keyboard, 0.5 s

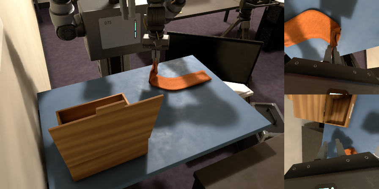R -44 290 732, 9 81 -58, -68 48 55, 26. L 65 557 871, 4 100 -1, -98 4 17, 5. Base. Camera 652, 0 66 75, 100 0 0

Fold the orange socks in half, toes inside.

L> d85 f4 s12 q19 j2 x5
